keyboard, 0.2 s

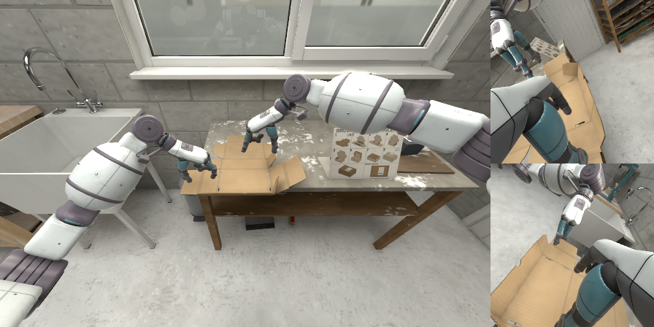R 55 419 535, 1 100 -1, -100 1 6, 69, tips 21 -2 154, 22 120 156, 8 54 93. L -171 495 453, 7 100 1, -99 7 -13, 48, tips 22 -9 153, 22 -102 152, 8 -54 93. Base. Head 0 43. Camera 1360, 0 68 73, 100 0 0

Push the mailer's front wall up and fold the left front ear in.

R> a16 f31 w4 q3 x13 thumb 0 13 2 index 0 -13 2 middle -1 0 -4 L> a6 f5 s19 l1 x13 thumb 2 -8 -12 index 2 7 -11
